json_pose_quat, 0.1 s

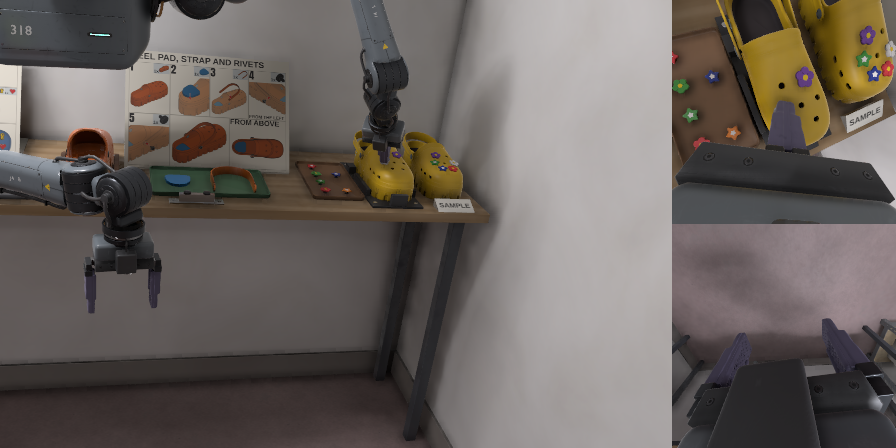R 386 73 -16, 0 0 -100, 0 -100 0, 94. L -2 756 112, -45 40 -80, 62 78 4, 0. Base. Camera 1502 -79 657, -82 40 -40, 38 92 14
{"right": {"position": [0.386, 0.073, -0.016], "rotation": [0.001, -1.000, 0.000, 0.000], "gripper": 0.094}, "left": {"position": [-0.002, 0.756, 0.112], "rotation": [0.293, -0.307, -0.897, -0.122], "gripper": 0.000}, "base": [0.000, 0.000, 0.000]}

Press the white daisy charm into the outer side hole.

{"right": {"position": [0.385, 0.075, -0.018]}, "left": {"position": [0.002, 0.747, 0.089], "rotation": [0.281, -0.311, -0.901, -0.113]}}
